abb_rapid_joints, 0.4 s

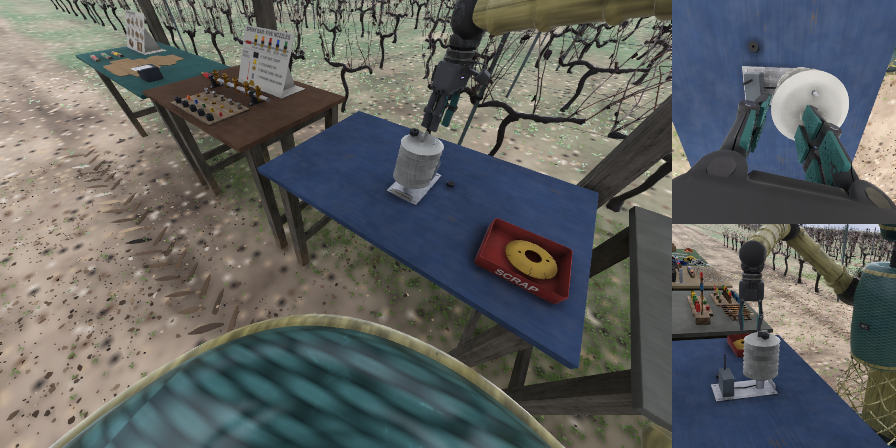R joints 129 11 50 74 -44 -77 -15, 849 19 251, 0 0 -100, -85 52 0, 44. Torso joints 512. Base. Camera 122 30 557, 60 26 -76, 40 -92 0
MoveAbsJ [128.6,10.7,50.3,73.8,-43.8,-76.9,-14.9], vmax, fine, tool0;
g_MoveTo 43.6;
Set_torso [512.3];
Set_base [0.0,0.0,0.0];

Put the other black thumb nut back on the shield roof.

MoveAbsJ [127.5,16.3,47.8,72.5,-46.0,-77.6,-21.2], vmax, fine, tool0;
Set_base [-0.1,0.0,0.0];
